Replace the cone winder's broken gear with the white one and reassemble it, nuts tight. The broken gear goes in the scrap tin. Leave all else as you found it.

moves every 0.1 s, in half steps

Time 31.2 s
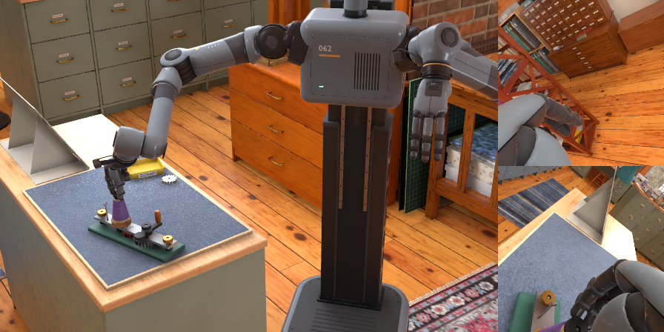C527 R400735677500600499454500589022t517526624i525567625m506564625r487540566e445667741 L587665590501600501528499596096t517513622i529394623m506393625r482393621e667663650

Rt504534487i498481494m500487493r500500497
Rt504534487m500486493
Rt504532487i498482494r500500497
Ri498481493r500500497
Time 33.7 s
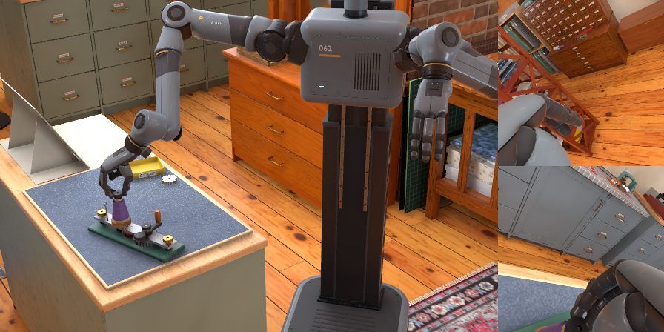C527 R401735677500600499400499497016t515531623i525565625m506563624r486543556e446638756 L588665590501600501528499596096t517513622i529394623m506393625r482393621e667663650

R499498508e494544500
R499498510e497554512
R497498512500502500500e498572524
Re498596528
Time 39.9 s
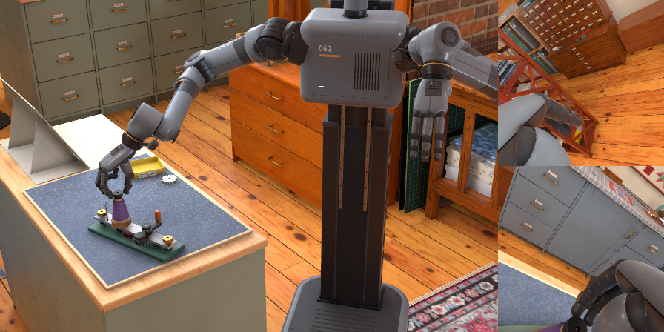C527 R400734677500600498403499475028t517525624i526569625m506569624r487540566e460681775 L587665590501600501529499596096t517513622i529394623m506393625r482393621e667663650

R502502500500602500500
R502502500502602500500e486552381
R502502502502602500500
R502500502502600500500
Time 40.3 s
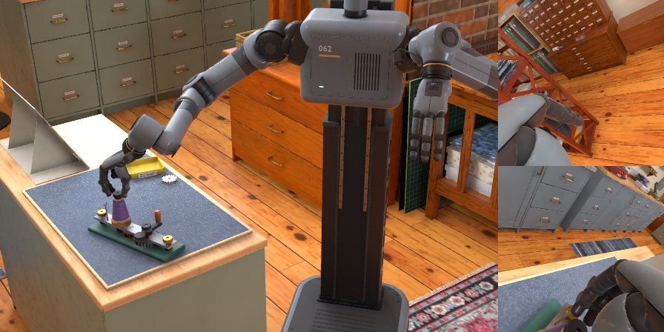C527 R399735678499600497414501550028t517525624i526569625m506569624r487540566e459692756 L587665590501600501529499596096t517513622i529394623m506393625r482393621e667663650

R506500500504584498500
R506500500504562498500e496506402
R504502500502552498500e469462434
R502502504500548500500e448426454
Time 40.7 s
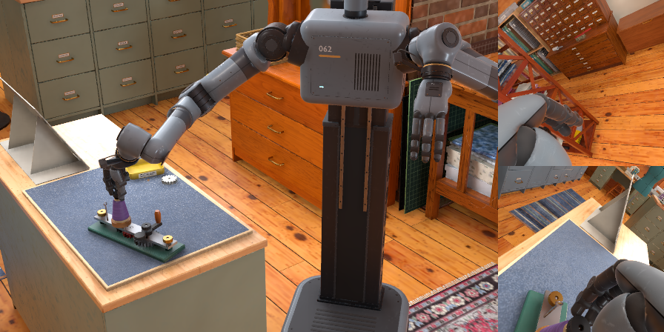C527 R400735677500600498443501582028t517525624i526569625m506569624r487540566e458693741 L588665590501600501529499596096t517513622i529394623m506393625r482393621e667663650

R501498510502532500500e463442465
hold
hold
hold
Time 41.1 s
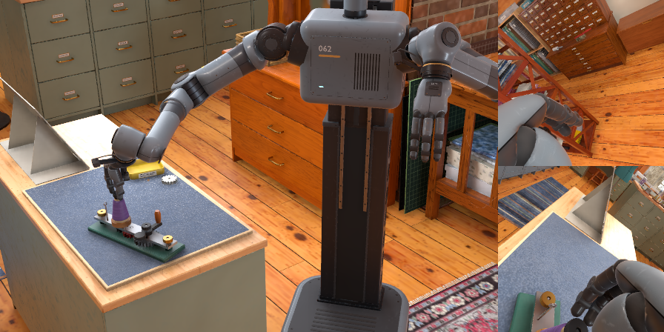C527 R400735677499600499455501589028t517525624i526569625m506569624r487540566e453686740 L587665590501600501529499596096t517513622i529394623m506393625r482393621e667663650

hold
R502502504
hold
R504502502
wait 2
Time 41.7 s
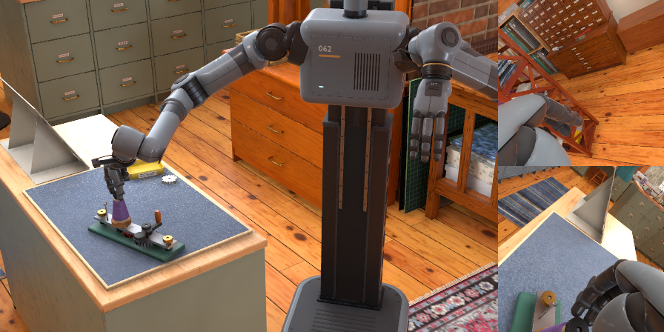C527 R400735677500600499455501589028t517525624i526569625m506569624r487540566e453686740 L587665590501600501529499596096t517513622i529394623m506393625r482393621e667663650

hold
Rt500503500i500496500m500498501
Rt500505500i500495500m500496501
Rm500495500
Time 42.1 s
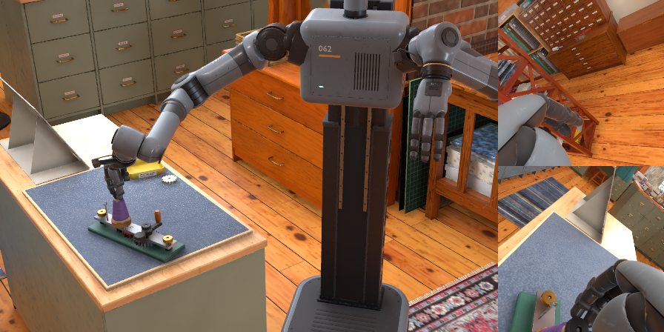C527 R400735677500600499455501589022t517528624i525566625m506567625r487540566e453686740 L587665590501600501529499596096t517513622i529394623m506393625r482393621e667663650

Rt500502499i500498499m500499499
Rt501505498i500497498m500499498r500500498
Rt501508497i500496498m500498498r500500497
R502500504498492500500
R502500506498452500500t501507499i500495500r500500497
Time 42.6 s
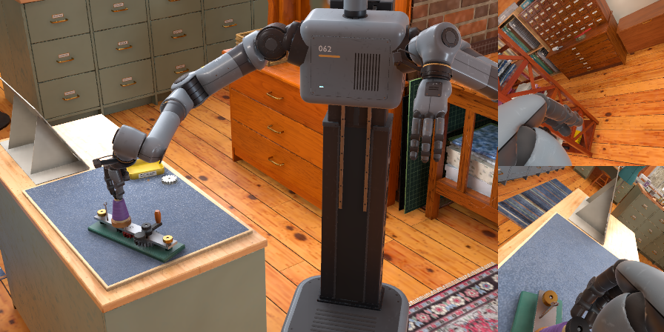C527 R400735677500600498448501586020t517530623i525566624m506566624r487541564e453686741 L587665590501600501529499596096t517513622i529394623m506393625r482393621e667663650

R500500506498408500500m500497500r500500497
R503498508498388500500i500495499e486446577
R503500508498386500500t501509498m500497499r500500497e490432579
R500500506500384500500t500510497i500494498m500496498
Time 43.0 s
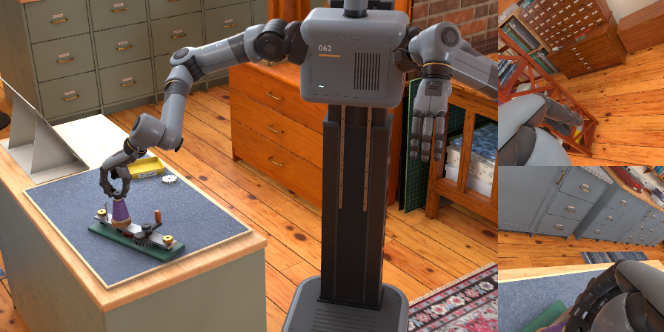C527 R400735677500600499402500519019t518529623i525565624m506565624r487541560e451673761 L587664590501600501529499596096t517513622i529394623m506393625r482393621e667663650

R502500506500384500500t500511497r500501497
R503500508498384500500t500512497i499493499m500496499
R503500508496388500500r500501498
R503498508496408500500m500495499r500501498
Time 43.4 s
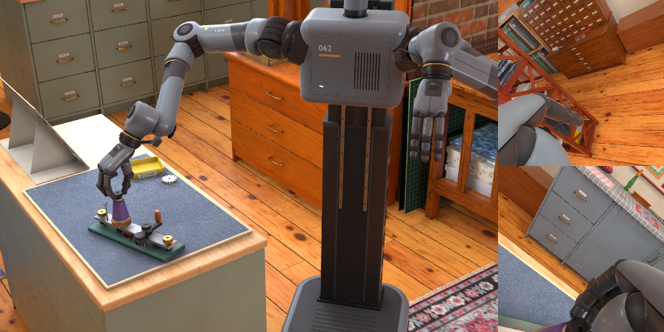C527 R401735676500600499422499438019t517530623i525565625m506566624r487542558e453658775 L587665590501600501529499596096t517513622i529394623m506393625r482393621e667663650

R505500508498428500500
R507500507500438498500e476416448
R509498507500444498500e474400424
R509496509498458498500e480422423
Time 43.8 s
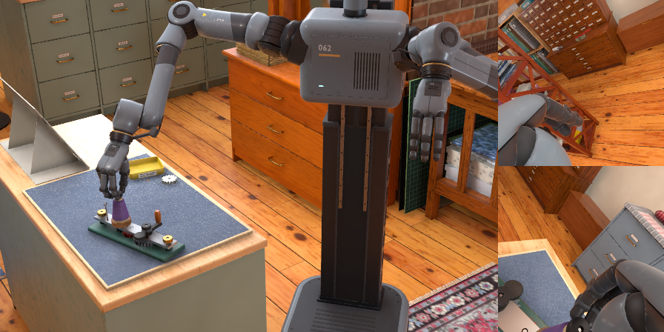C527 R402735676500600499457499410018t516530623i525565625m506565624r486542556e450641770 L587665590501600501529499596096t517513622i529394623m506393625r482393621e667663650

R507496509500470498500t501510498r500501500e488466449
R509498507500474498500t501509498i500494498e490504473
R510498505500474500500t501508498m500496499
R512502505500472500500t501508498i500496499m500498499
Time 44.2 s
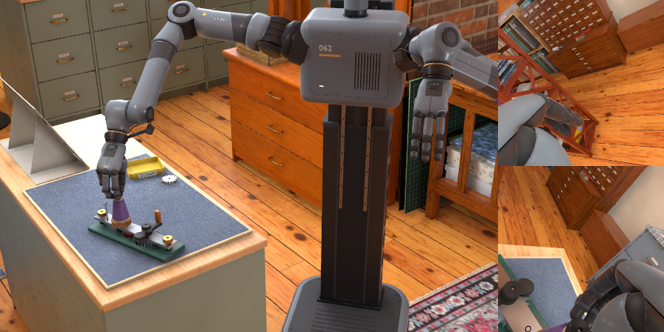C527 R401735676500600498473498404019t516529624i525564625m506564624r486543556e450640768 L588665590501600501529499596096t517513622i529394623m506393625r482393621e667663650

R512502503500472498500
R512504503502474498500t501509498i500496499m500497499
R512504501502474498500t502512497i500495499m500496499
R510506501500464498500i500495498
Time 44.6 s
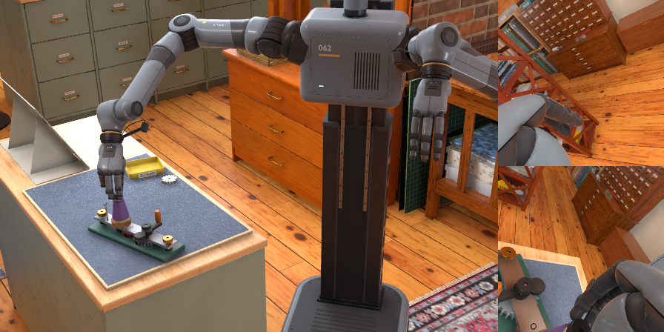C527 R401735676500600499493499400019t516529624i525563625m506565624r486543556e450651770 L587665591501600501529499596096t517513622i529394623m506393625r482393621e667663650

R510506501500438498500t502513496
R512506497500416498500t502512497
R514506495500434498500t502513497
R514506497500472498500t502512497i500497499 L504504500
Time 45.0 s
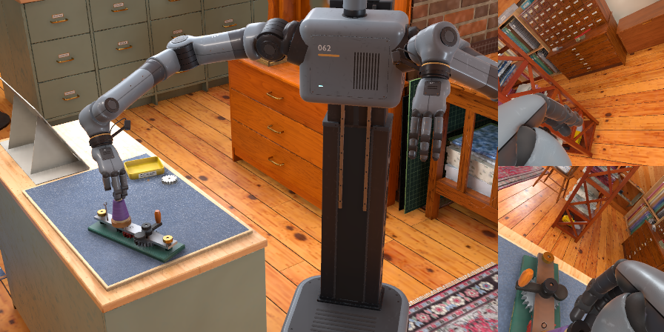C527 R401735676500600499541499409019t517526624i525561623m506563623r486543556e449664763 L587664591501600500529499596096t517513622i529394623m506393625r482393621e666663650

R512504499500494498500t500506499i500500501m500500499
R510502499500502498500t499502500i500502501m500502501
R508502499500534500500t500501499i500503500m500502500
R504502504502574500500t500501500i500504500m500503501
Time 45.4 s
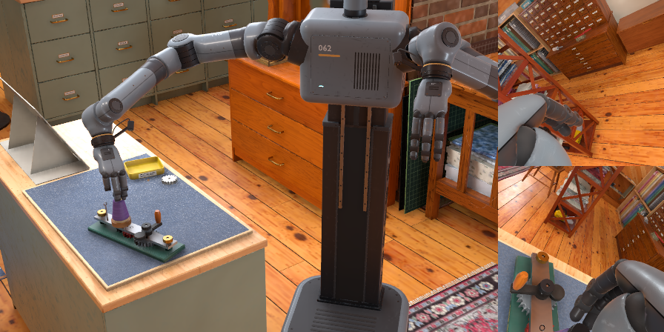C527 R402735675500600499525499403025t515522624i525563624m506564624r486543556e449663764 L588665590501600501529499596096t517513622i529394623m506393625r482393621e667663650

R505502510500582500500t501502499m500503500e502436530 L502500502
R507498509498558500500t501502499
R505496508498538500500t501502499i500501500
R501496510500530500500i500502500m500501500r500499503 L500502502
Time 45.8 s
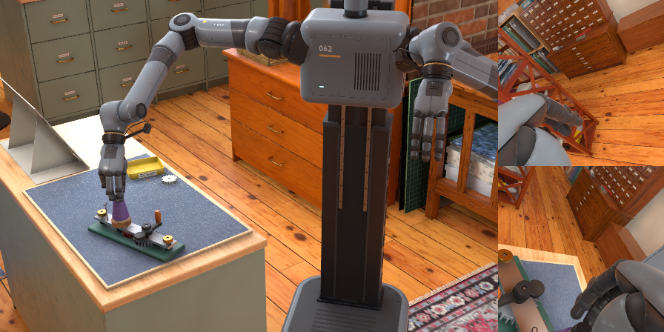C527 R402735675501600499485499401025t516525623i525566624m506567624r486543556e450650770 L588665590501600501529499596096t517513622i529394623m506393625r482393621e667663650

R501496512500528500500t501500500i500502500m500501500r500498506
R503494512500530500500i500502500r500498506
R503492512500530502500m500501501r500499505
R507492509500528502500r500499503
